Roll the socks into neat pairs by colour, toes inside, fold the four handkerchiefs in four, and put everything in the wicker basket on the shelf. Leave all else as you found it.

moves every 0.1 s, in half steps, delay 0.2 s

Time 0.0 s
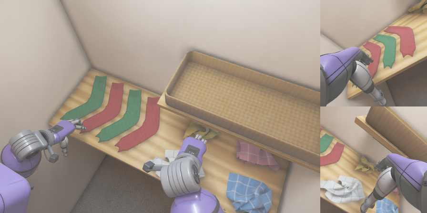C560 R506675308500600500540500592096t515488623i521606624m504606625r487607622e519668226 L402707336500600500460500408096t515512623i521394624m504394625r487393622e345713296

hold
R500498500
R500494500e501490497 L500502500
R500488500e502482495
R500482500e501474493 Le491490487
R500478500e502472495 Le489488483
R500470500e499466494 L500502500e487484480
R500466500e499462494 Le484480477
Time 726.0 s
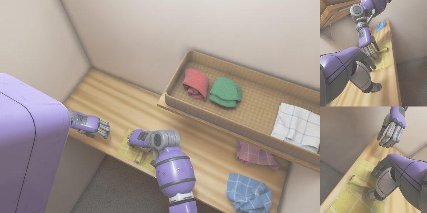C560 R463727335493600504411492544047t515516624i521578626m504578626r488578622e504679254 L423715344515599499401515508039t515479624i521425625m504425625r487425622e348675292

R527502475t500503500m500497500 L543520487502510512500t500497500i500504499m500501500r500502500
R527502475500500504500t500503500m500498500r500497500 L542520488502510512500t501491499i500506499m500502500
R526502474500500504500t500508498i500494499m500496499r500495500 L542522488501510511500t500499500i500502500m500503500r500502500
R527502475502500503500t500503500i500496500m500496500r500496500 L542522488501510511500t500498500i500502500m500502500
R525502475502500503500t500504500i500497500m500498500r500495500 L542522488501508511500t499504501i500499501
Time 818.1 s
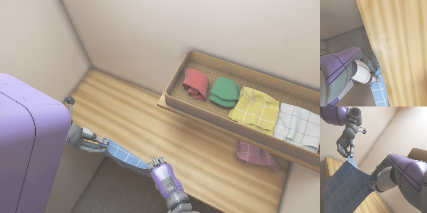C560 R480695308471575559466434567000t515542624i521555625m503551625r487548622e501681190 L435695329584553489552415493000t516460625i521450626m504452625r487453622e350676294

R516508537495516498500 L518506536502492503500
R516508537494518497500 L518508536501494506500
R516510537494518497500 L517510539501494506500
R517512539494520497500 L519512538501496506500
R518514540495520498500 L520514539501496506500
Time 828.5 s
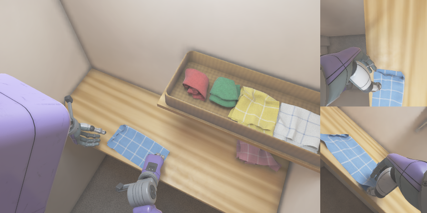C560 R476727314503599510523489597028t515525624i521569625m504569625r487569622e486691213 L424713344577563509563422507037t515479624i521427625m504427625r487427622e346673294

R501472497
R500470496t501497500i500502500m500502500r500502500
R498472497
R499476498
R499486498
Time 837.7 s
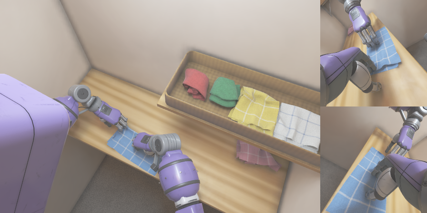C560 R467730332500600501414500552046t515517625i521577626m504578625r487578622e509678252 L433729360502600500406502533037t515479624i521427625m504427625r487427622e374676309

Rt500499500i500501500 L483502510
Rm500499500 L483500510
L484498509
L486486508499500498500
Rt500499500 L488472507497500495500
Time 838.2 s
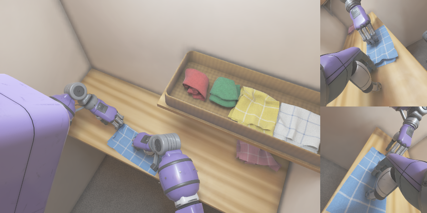C560 R467730332500600500414500552046t515517625i521577625m504578625r487578622e509678252 L429729363502600500406502533037t515479624i521427625m504427625r487427622e372675311

L488464507497500495500
Rt500498499 L488466507499500494500
L493478504
Rt500498500 L498492501499500498500
hold
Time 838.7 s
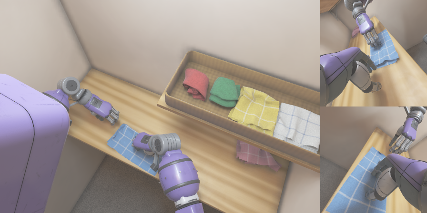C560 R467730333500600501414500552046t515516624i521577625m504578625r487578622e509678252 L426722364506600498406506533037t515479624i521427625m504427625r487427622e369673312

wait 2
Rm500500501
R500500500 L496498493499496498500t500501500i500499500m500499500r500499500
R498492501 L492490482499490494500
R490488506m500501500 L488486470500486491500t500502500i500498500m500498500r500498500
R476490514t500501500 L486484467499484489500i500499500m500499500
R465496520m500500499 L487486464497484490500t500502500i500499500m500499500
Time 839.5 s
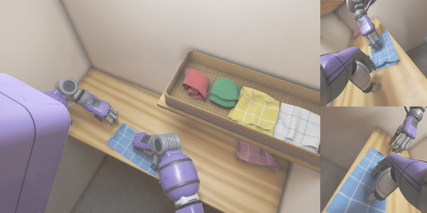C560 R467729333500600500414500552047t515515624i521577625m504578626r487578622e509677253 L425721362509600498405509529038t515480624i521426625m504426625r487426622e365675307

R463500523 L486486467497484490500i500499500m500499500e471518452
R471502518 L488484466497484490500t500502500i500498500r500499500
R484508509 L487484464499484489500t500501500m500499500
R495510503 L488484466499484489500t500502500m500498500r500498500
R498512501 L488486466499484489500t500501500
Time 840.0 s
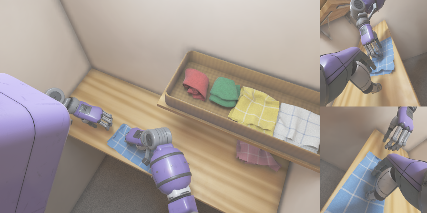C560 R459729337500600500414500552047t515516624i521577625m504578625r487578622e505677257 L422717354517599498403517516042t515482624i521425625m504425625r487424622e359679297

R498510501 L488486466497484490500t500502500i500499500m500498500r500498500
L487486464497484490500t500501500
Rt500504500i500499500r500496500 L489488472499488494500
R503506498t501512499i500495500m500498500r500495500
R505506497t501519497i500491499m500495499 L499500498499498498500
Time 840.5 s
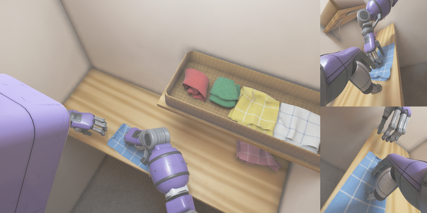C560 R459730338500600500414500552048t515515624i521577625m504577625r487578622e503678258 L419712344527596500404527500046t515484624i521423625m504422625r487422622e351681282

R507506496t501521496i500490499m500494499r500497500
R506504494t501517496i500490498m500493499r500496500
R506504494t501511498i500492499m500494500r500494500
R506502494i500493499m500494500r500494500
R507502496i500495500m500495500r500494500
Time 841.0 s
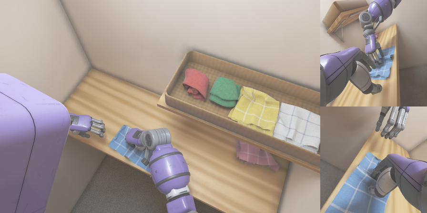C560 R460730337500600501414500552016t516537620i521566624m504570624r487571622e504678257 L418712343528596500404528499046t515484624i521423625m504422625r487422622e351681281

Rt500503500i500495500m500495500r500495500
R505502497t499499501i500498500m500497500r500495500
R505502497t499500500i500497499m500497500r500496500
R507502496t499498501i500499500r500496500
R505502497t500496502i500500501m500499501
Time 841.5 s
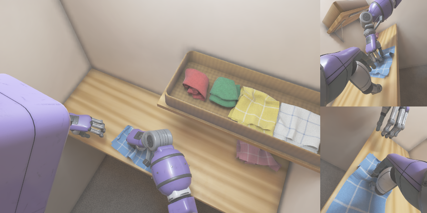C560 R461730336500600501414500552006t516541621i521560624m504563624r487563622e505678256 L419712343528596500404528499046t515484624i521423625m504422625r487422622e351681281

Rt500494502i500502501m500501501
Rm500500501r500499500
Rt499497501i500501501r500498500 L500500500
Rt499497501i500501501
hold
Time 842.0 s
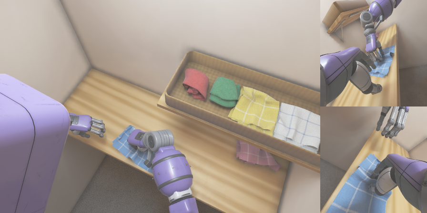C560 R461730336500600501414500552011t516535623i521561624m504563624r487559622e505678256 L419712343528596500404528499046t515484624i521423625m504422625r487422622e351681281

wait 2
R503504498t500498501i500502501
Rt500499501i500500501m500498501r500502500
R505504497t500501500m500499500r501500500
R505504497t501508498i500495499m500497499r500499500
R507506496t501515495i500491497m500495498r500497500
R504506495500500500500t501515495i500491497
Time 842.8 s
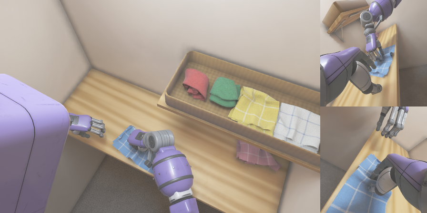C560 R462730336500600501414499552012t515534624i521560626m504561625r488558622e506678256 L418712343528596500404528499046t515484624i521423625m504422625r487422622e351681281

hold
Rr500499500
Ri499494498
R502502499m500498500r500499500
Ri499493498
Rt502508497m500497499r500499500
hold
R502500499i500492497r500499500
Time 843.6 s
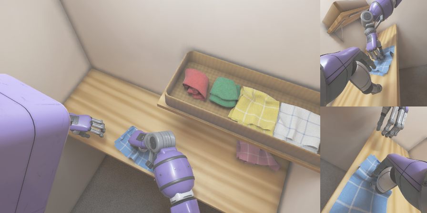C560 R463730335499600501414499552000t515543621i521557625m504557624r487554622e506678255 L419712343528596500404528499046t515484624i521423625m504422625r487422622e351681281

R502498499t502509497
hold
R501496502
R501488502500502500500
R500478500m500497499r500499500
R500470500501504502500
R500468500501506502500
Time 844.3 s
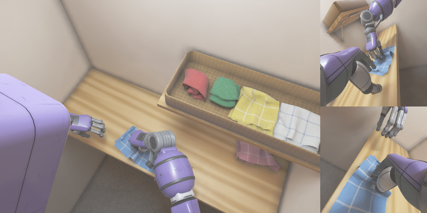C560 R463728335500600501415499552000t515543622i521557625m504557624r487554622e507678254 L419712343528596500404528499046t515484624i521423625m504422625r487422622e351681281

R504466495501506502500
R510462490501506502500
R517456486501506502500
R519456485501506502500
R518456483502506503500
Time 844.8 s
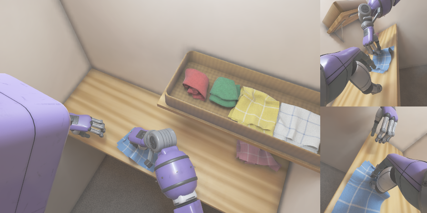C560 R464720334499600502417498556000t515543622i521557625m504556624r487553622e510677253 L419712343528596500404528499046t515484624i521423625m504422625r487422622e351681281

R518456483502506503500
R520458482502510503500
R524458482502516503500
R528462480503520505500
R529460479505522504500
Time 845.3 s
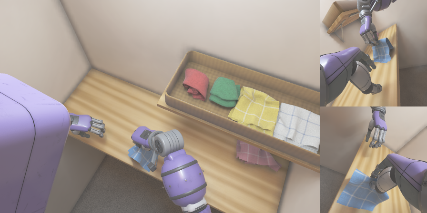C560 R469709330496600504421495561000t515543622i521557625m504556624r487553622e516676248 L419712343528596500404528499046t515484624i521423625m504422625r487422622e351681281

R528460480505522504500
R528460480505522504500
R528462480503522505500
R529462479505522504500
R522470483504516503500
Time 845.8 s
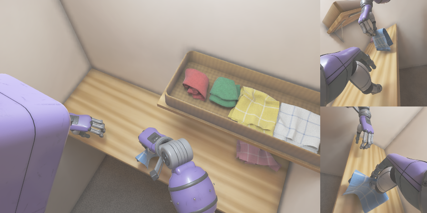C560 R476699325494599509434489574000t515543622i521557625m504556624r487553622e521675239 L419712343528596500404528499046t515484624i521423625m504422625r487422622e351681281

R513484490501508502500
hold
hold
hold
hold
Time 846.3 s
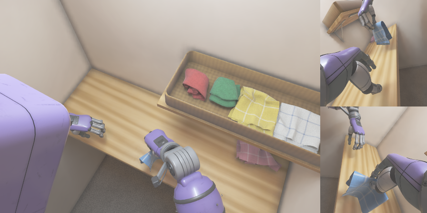C560 R480693322492599511443486581000t515543622i521557625m504557624r487553622e524674233 L419712343528596500404528499046t515484624i521423625m504422625r487422622e351681281

hold
hold
hold
hold
hold
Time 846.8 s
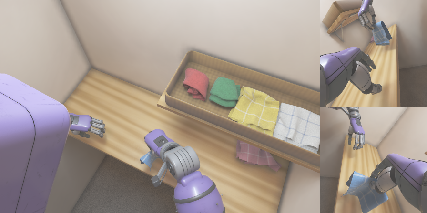C560 R480693322492599511443486581000t515543622i521557625m504557624r487553622e524674233 L419712343528596500404528499046t515484624i521423625m504422625r487422622e351681281

hold
hold
hold
hold
hold
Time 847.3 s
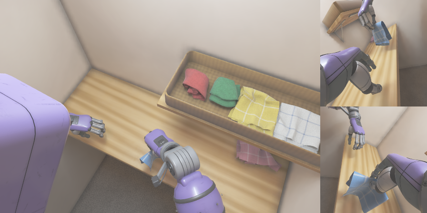C560 R480693322492599511443486581000t515543622i521557625m504557624r487553622e524674233 L419712343528596500404528499046t515484624i521423625m504422625r487422622e351681281

hold
hold
hold
hold
hold
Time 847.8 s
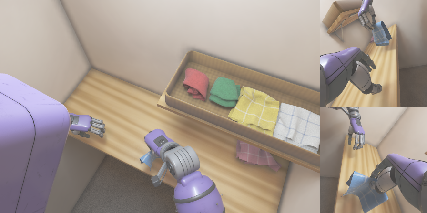C560 R480693322492599511443486581000t515543622i521557625m504557624r487553622e524674233 L419712343528596500404528499046t515484624i521423625m504422625r487422622e351681281

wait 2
Re490508499
Re466526501
R498500501e444540502
Re431544504
Re426540507
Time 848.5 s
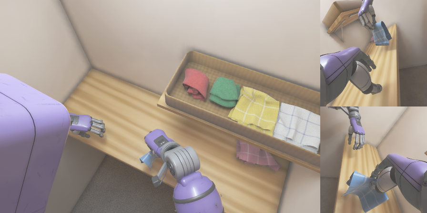C560 R480693322492599511443486581000t515543622i521557625m504557624r487553622e521676233 L419712343527596500404527499046t515484624i521423625m504422625r487422622e351681281

Re433532508
hold
hold
hold
hold
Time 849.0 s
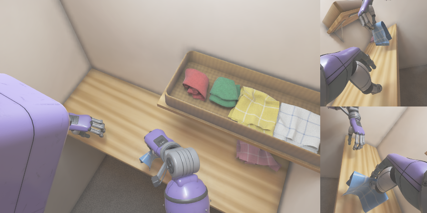C560 R480693322492599511443486581000t515543622i521557625m504557624r487553622e505685235 L418712343528596500404528499046t515484624i521423625m504422625r487422622e351681281

hold
hold
R532478487509514504500e501506474
R563454474518526508500e505506447
R581442464524534510500e508504433
R580442467524532510500e506500437
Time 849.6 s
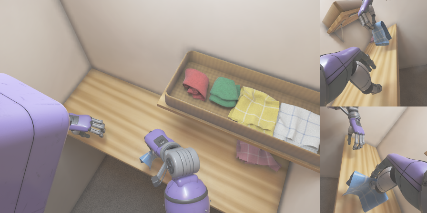C560 R482691321492599513446484582000t515543622i521557625m504557624r487553622e506685233 L418712343528596500404528499046t515484624i521423625m504422625r487422622e351681281

R576448469522532511500e499502445
R577444470521532509500e497500454
R574440472515532506500e505498472
R573430475511532503500e517492493
R570428477507532501500e525488509
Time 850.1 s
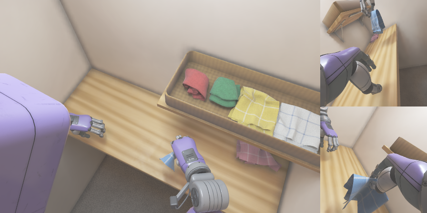C560 R502677314490593536473463589000t515543622i521557625m504557624r487553622e506686218 L419712343528596500404528499046t515484624i521423625m504422625r487422622e351681281

R568428478505532502500
R568426478505532502500
R564428480506530499500
R547426490503524498500
R525428500500516500500
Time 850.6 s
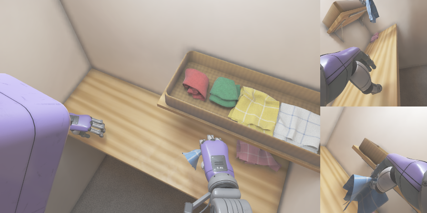C560 R522656307501590545502455590000t515543622i521557625m504557624r487553622e515682220 L419712343528596500404528499046t515484624i521423625m504422625r487422622e351681281

R516426505498514501500e555456556
R514426504498514501500e551452558
R514426504497514499500
R516430505497512499500e558434534
R531444503498514501500e556436505
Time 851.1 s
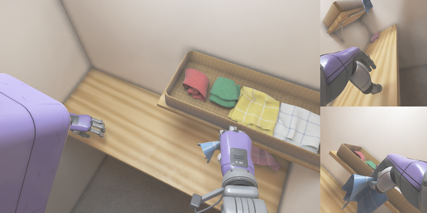C560 R528640307507589544514455588000t515543622i521557625m504557624r487553622e526673231 L419712343527596500404527499046t515484624i521423625m504422625r487422622e351681281

R546460500498516501500e545448491
R556470498498518501500e540452477
R559470499498518501500e537454479
R559470499498518501500
R559474499497518499500
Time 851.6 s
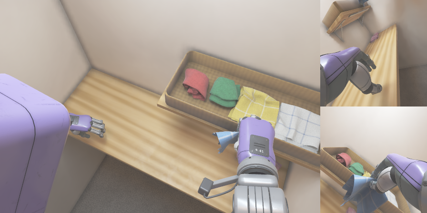C560 R539626307513591540528458586000t515543622i521557625m504557624r487553622e540656232 L419712343528596500404528499046t515484624i521423625m504422625r487422622e351681281

R575482495496516500500
R593494489492514502500
R601502487491512505500
R602504489491512505500
R578510504493508504500
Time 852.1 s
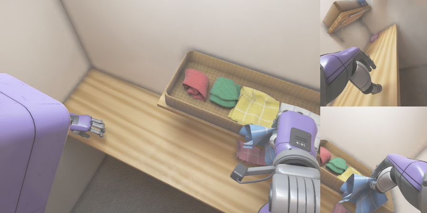C560 R555621306517592535539461584000t515543622i521557625m504557624r487553622e544650230 L418712343528596500404528499046t515484624i521423625m504422625r487422622e351681281

R551516522492504502500
R537520534492500502500
R534520536490500503500
R530524536491498505500
R526530538490496506500
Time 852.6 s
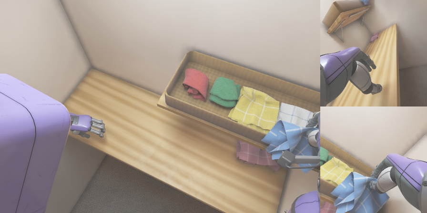C560 R575625309514596526545471584000t515543622i521557625m504557624r487553622e546644232 L419712343528596500404528499046t515484624i521423625m504422625r487422622e351681281

R524534539487494505500
R524534539487494505500
R522532538489496504500
R518532536490500506500
R514534533490500506500
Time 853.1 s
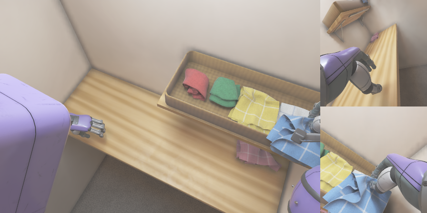C560 R581633318508598516543483589000t515543622i521557625m504557624r487553622e546640241 L419712343527596500404527499046t515484624i521423625m504422625r487422622e351681281

R512532530490500503500
R508520518494500501500
R504506507
hold
hold
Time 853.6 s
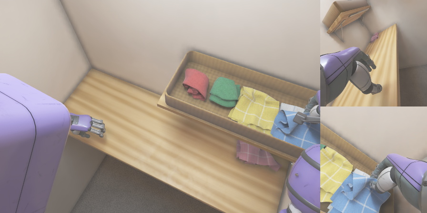C560 R584640325504600508543491590000t515543622i521557625m504557624r487553622e545638247 L419712344527596500404527499046t515484624i521423625m504422625r487422622e351681281

hold
hold
R503510510503500498500
R509518520508500498500
R510524526508500498500
R512520525509500495500
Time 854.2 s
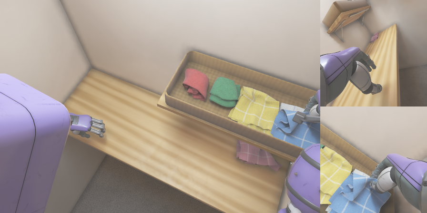C560 R585642327505599510543488590000t515543622i521557625m504557624r487553622e544640247 L419712343528596500404528499046t515484624i521423625m504422625r487422622e351681281

R510518522509500495500
R508514518509500495500
R507510517509500495500
R507510517509500495500
R505510513508500498500
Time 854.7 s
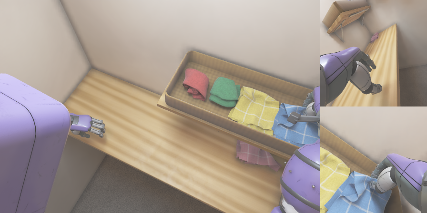C560 R587645332509598517542481589000t515543622i521557625m504557624r487553622e543642248 L419712343528596500404528499046t515484624i521423625m504422625r487422622e351681281

R504508511508500498500
R505504509505500497500
R505502509
R501502506502500499500
hold
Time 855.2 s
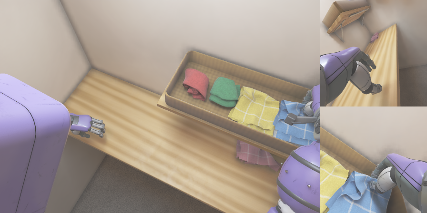C560 R589647335511597523542475587000t515543622i521557625m504557624r487553622e542644248 L419712343528596500404528499046t515484624i521423625m504422625r487422622e351681281

hold
hold
R500502500491508505500
R499502498484516509500
R500500500479518512500
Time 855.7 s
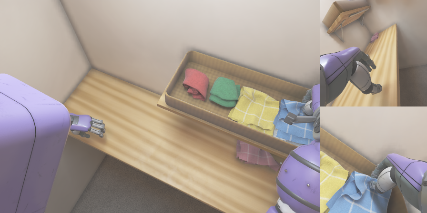C560 R589648336511597521543476587000t515543622i521557625m504557624r487553622e542644249 L419712343527596500404527499046t515484624i521423625m504422625r487422622e351681281

R500504500477518513500
R501502497477518513500
R499504498480520514500
R501502497480520514500
R499504498482518513500
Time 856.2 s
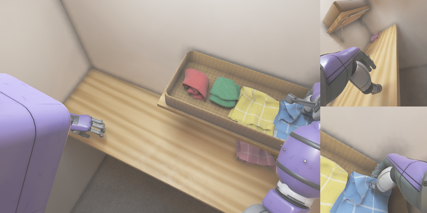C560 R589648335503600504557495582000t515543622i521557625m504557624r487553622e541638256 L419712343527596500404527499046t515484624i521423625m504422625r487422622e351681281

R499502498489512509500
hold
hold
hold
R500500500500498500500
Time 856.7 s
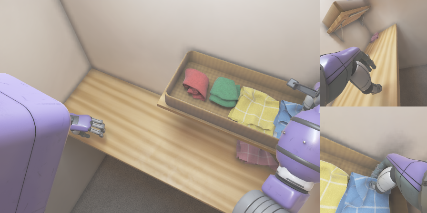C560 R588649334495600494566508575000t515543622i521557625m504557624r487553622e540631262 L419712343527596500404527499046t515484624i521423625m504422625r487422622e351681281

R500500500500494500500
R502500499502494499500t501505499i499494499m501499500r500502500
R501500497502494499500t501496502i499500500m501502501r500506500
R499500498502494499500t500489503i500505501m500505501r500509500
R497498499502492499500i500504500m500504501r500506500
R499496498502492499500t500488501i500508500m500506500r500507500
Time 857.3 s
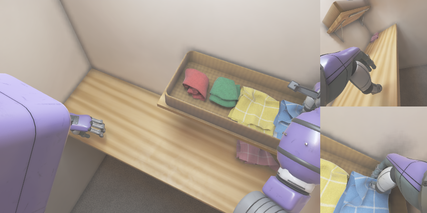C560 R588649334496600494562507578000t515542623i521557625m504557625r487556622e540632261 L419712343528596500404528499046t515484624i521423625m504422625r487422622e351681281

R498494497503492496500t500496500i500502500m500501500r500501500
R498492497504490495500t500494500i500506500m500506500r500506500
R498490497505490497500t500498500i500502500m500503500r500502500
R500482496505490497500t500496500i500504500m500505500r500505500
R498474497507490496500t500498500m500502500r500502500
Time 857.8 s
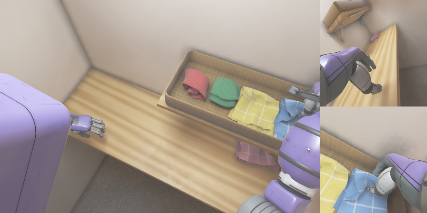C560 R588647333499600497556504583020t515529624i521564625m504564625r487565622e541633259 L419712343528596500404528499046t515484624i521423625m504422625r487422622e351681281

R498468497509490495500t500498500i500502500m500502500r500502500
R497466495509490495500r500501500
R493464495507492496500
R487462493507494496500
R482462492505494497500
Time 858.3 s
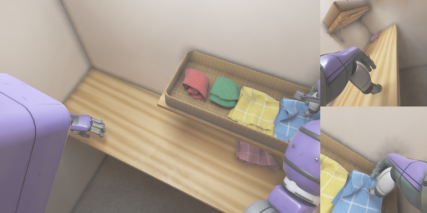C560 R587640332502600503549496587026t515526624i521567625m504568625r487568622e542633257 L419712343528596500404528499046t515484624i521423625m504422625r487422622e351681281

R483464491505496497500
R490476494
hold
hold
hold
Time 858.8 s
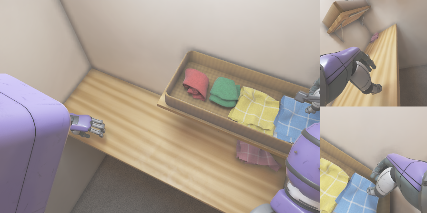C560 R584632331505600508546491589026t515526624i521567625m504568625r487568622e543632255 L419712343528596500404528499046t515484624i521423625m504422625r487422622e351681281

R477506515500498500500t500498500i500501500m500501500r500501500
R453510531t500497500i500502500m500502500r500502500
R439514539500496500500
R441514538
R453520531i500501500
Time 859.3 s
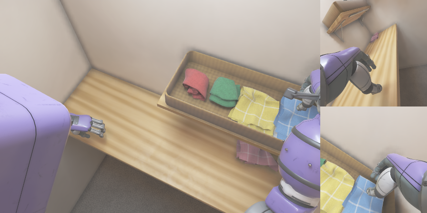C560 R578633335505600508545491589029t515524624i521569625m504569625r487569622e542634257 L419712343527596500404527499046t515484624i521423625m504422625r487422622e351681281

R465524524
R472528520
R472530520
R472528520
R474530519
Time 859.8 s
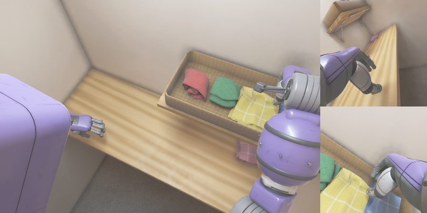C560 R568639342504600508544491589031t515524624i521570625m504570625r487570622e538639260 L419712343527596500404527499046t515484624i521423625m504422625r487422622e351681281

R483528514
R494528506
R500528500
R502528499
R502522499
